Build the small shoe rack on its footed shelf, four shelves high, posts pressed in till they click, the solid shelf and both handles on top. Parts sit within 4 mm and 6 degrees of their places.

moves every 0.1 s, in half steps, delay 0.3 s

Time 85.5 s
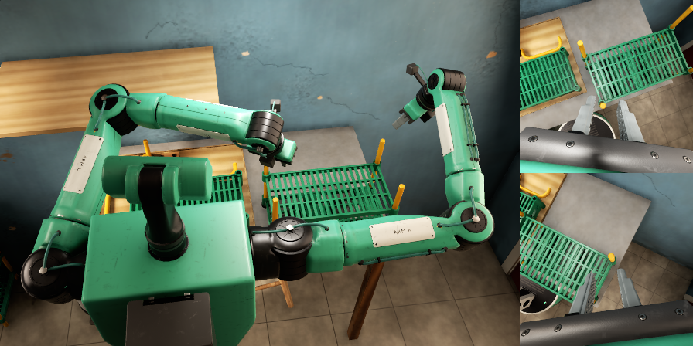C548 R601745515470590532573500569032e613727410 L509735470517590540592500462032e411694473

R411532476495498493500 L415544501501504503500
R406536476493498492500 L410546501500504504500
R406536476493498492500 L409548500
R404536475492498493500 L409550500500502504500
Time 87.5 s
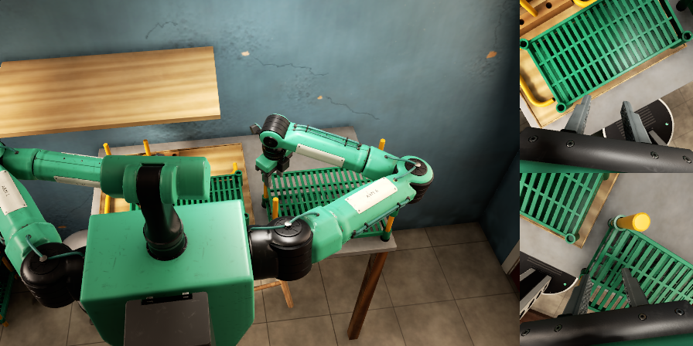C548 R505786492503600505567495574044e588742463 L422792473511596526585504447044e322730456

R464586478486492492500 L429560497489506503500
R480580482488492493500 L437552497491506504500
R492566486489494494500 L451542498494504503500
R497548489492496498500 L464530499495502502500
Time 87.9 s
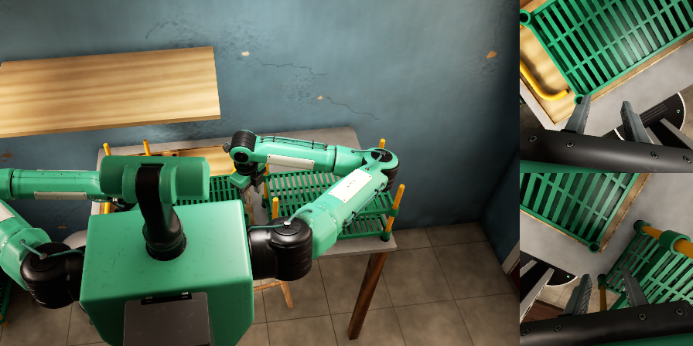C548 R492800488511599496564496577044e577750473 L406805473511598518582502443044e312735444

R498524495 L480514498
R501506498500498500500
L501498498
hold
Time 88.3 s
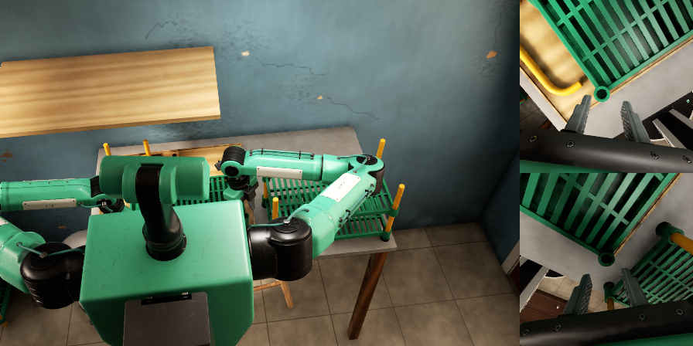C548 R489816486515598488560500580044e571758474 L394816473509599512580500440044e305738435

hold
hold
L503498499
R503498499 L504498500
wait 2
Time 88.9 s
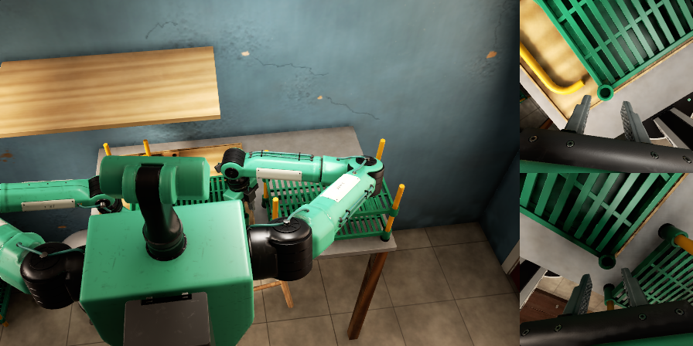C548 R489816486515598489560500580044e571758474 L394816473509599512580500440044e305738435

hold
R499510502 L501510503
R500524504 L500524504
R500536504e496510500 L500534504
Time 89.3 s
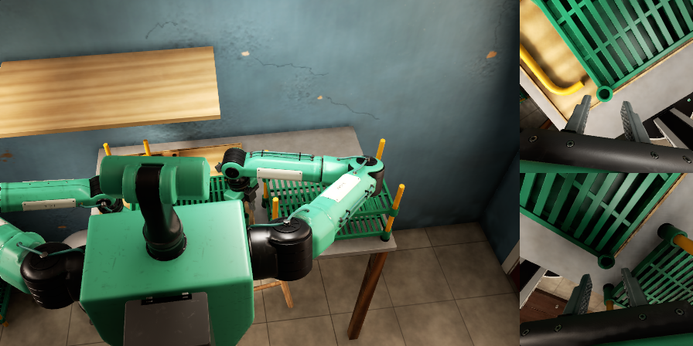C548 R489816486515598489560500580044e571758474 L394816473509599512580500440044e306738436

R498540504e496510500 L501540503
R500534500 L500536500
R501528498 L499528497
R499514497 L499514497
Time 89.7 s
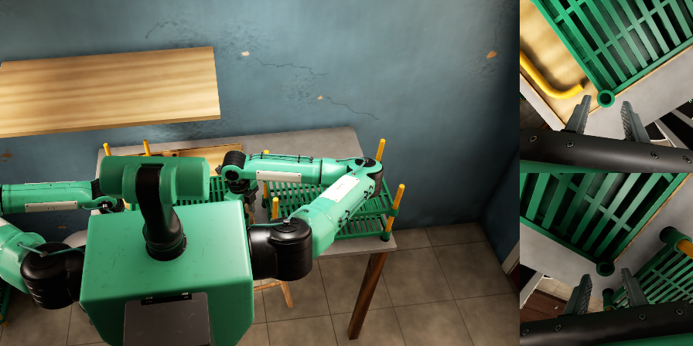C548 R489822487515598489560500580044e570760474 L394821475509599512580500440044e307741437

R499504497
hold
hold
R501498498500500500460 L501498498499502502460
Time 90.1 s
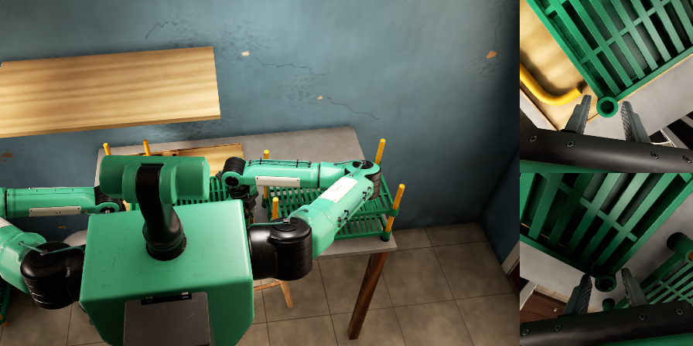C548 R489827487515598489560500580044e570762474 L394827475509599512580500441044e307743437

R501498498500500500460 L501498498499502502460
R501498498500500500463 L501498498500500500469
hold
hold
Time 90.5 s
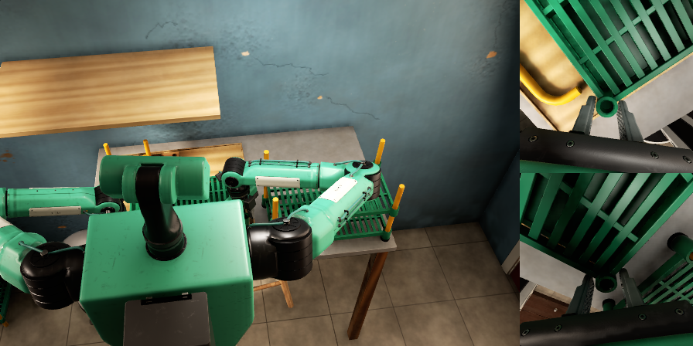C548 R489827487515598489560500580027e570762474 L394827474509599512580500440027e307743437

hold
R501496498 L501496498
R500482500 L501482498
R501464498502500501500 L501466498
R501444494504500500500 L502448496504500500500
R503430490504500500500 L504436493505500498500e489466491
R506416489505500498500 L506426489506498497500
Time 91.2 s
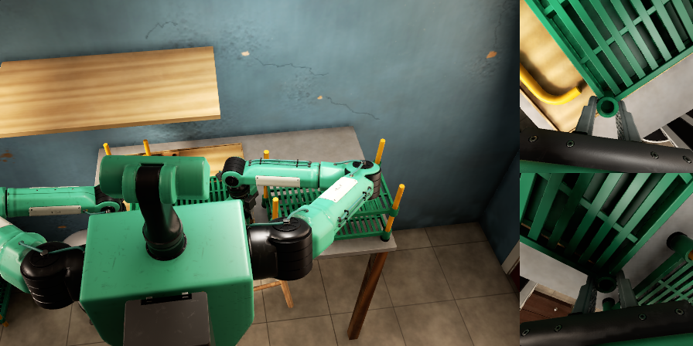C548 R489825487516598488560500580027e570761474 L394824474509599511580500440027e307742437

R509406489507500499500 L509418489508498498500
R512406486507500499500e511450506 L512416486508500498500
R515406485507500499500e512430507 L517416486508500498500
R518408487507500499500e519410503 L520418488507500499500
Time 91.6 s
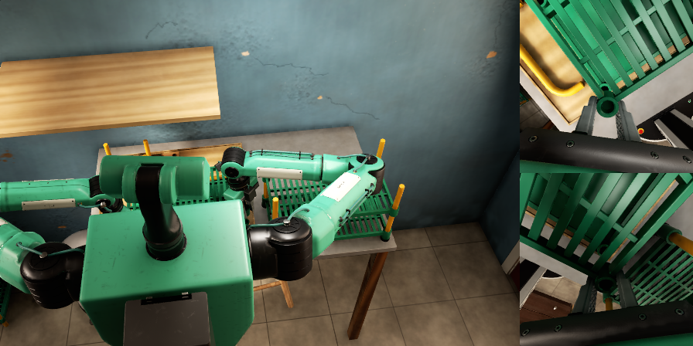C548 R490809485517598492560496580027e572753475 L395810473510598515580501440027e305734435

R525408488507500499500e523410495 L525418488505500498500
R535410487505500498500e525444484 L535418487505500498500
R543416487504500500500 L543422487505500498500
R559426489 L558430491
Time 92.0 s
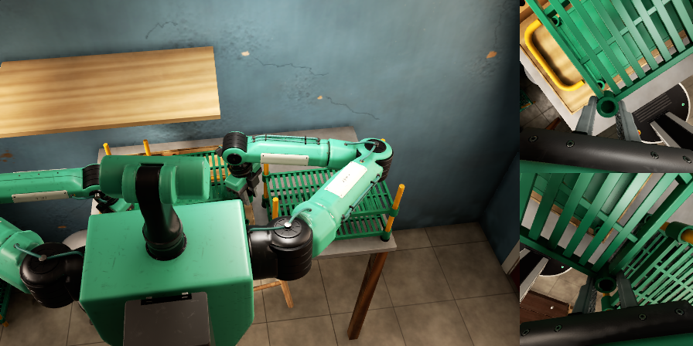C548 R494789483518598498560491580027e576736476 L399792470511597521580503440027e305726435

R571438491502500501500 L571438491502500501500e558456569
R581454494 L582452493e574454577
R587468496499500502500 L588464494e584462579
R591480496497502501500 L590474495498502504500e593470579
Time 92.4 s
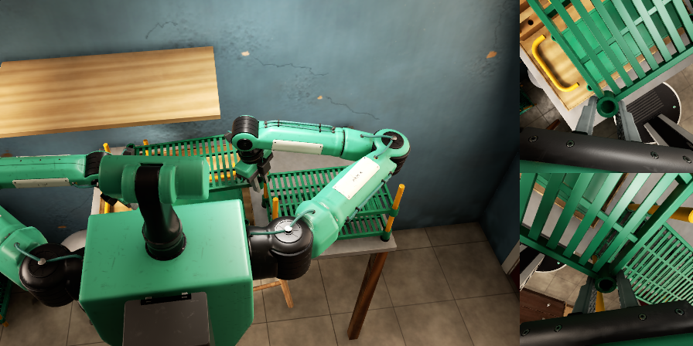C548 R504772480518598501559488580027e587729466 L409776468512596524580504441027e314717446

R593486497496502500500 L591482496498502504500e601474574
R592492498496502500500 L591488497498502504500e601480565
R593494497496502500500 L592490498498502504500e605482558
R593494497496502500500 L591492497e605484549
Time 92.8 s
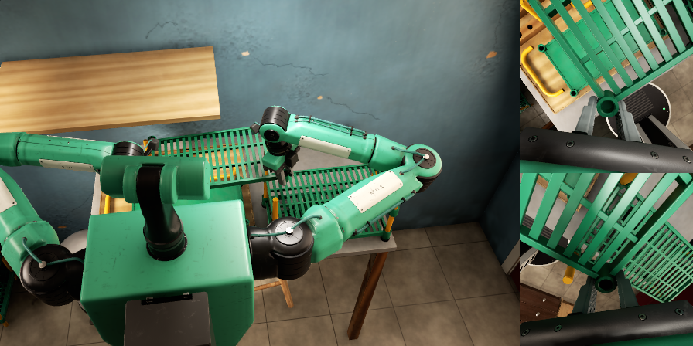C548 R523766480517599500559490580027e601728447 L429769467511597522581504441027e334709462

R593496497496504500500 L591494497499502502500e603488541
R592496498 L590496499499502502500e602490534
R594496499496504498500 L591496500499500502500
R595496498496504500500 L590496499498502504500
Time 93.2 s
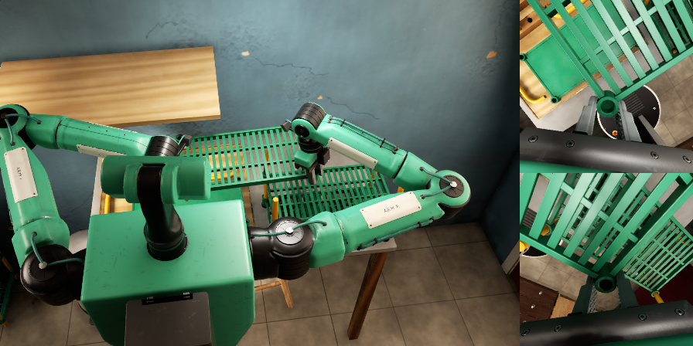C548 R544765479516599497559493581027e610728426 L450767467511598519580503440027e356706473

R593496497496504500500 L589496501
R593496497496504498500 L590498499499502502500
R591496497496504498500 L587498500
R592496498496504498500 L589498501501502503500
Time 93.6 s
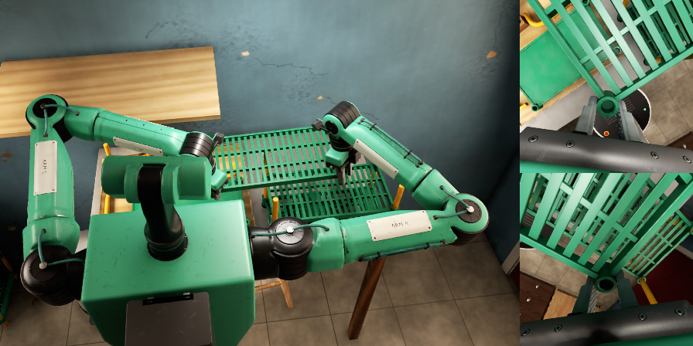C548 R565765479515599494560496580027e613728410 L470766467510598516580501440027e378706478

R591498497496504500500 L587498500501502503500
R584498496e502502476 L581498499499502502500
R573496497496504498500e502506485 L568498501
R554496498 L550498500501500503500
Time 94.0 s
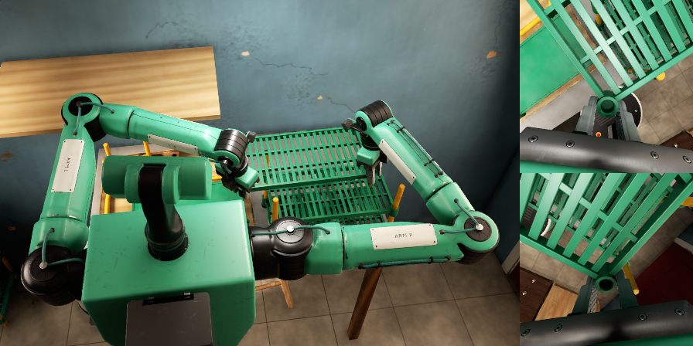C548 R585765479515598491560498580027e614727400 L491765467510599513579500439027e398706479

R538496498498502499500 L532498500
R519496499 L513500501
R504496497 L499500502
hold
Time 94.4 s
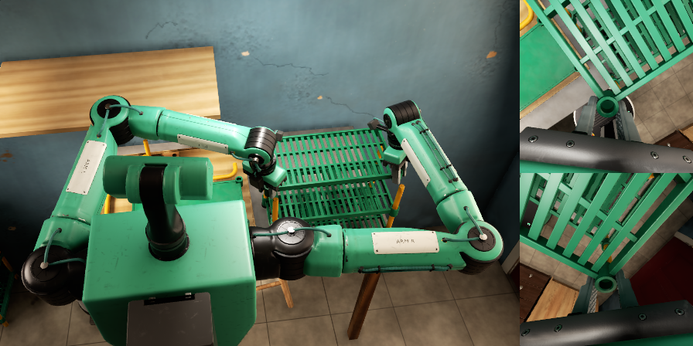C548 R600766478515598489561500579027e614728396 L506765467510599511579499439027e410707477

hold
R501500494 L498506495
R504506489 L506512489
R503508486 L507514488
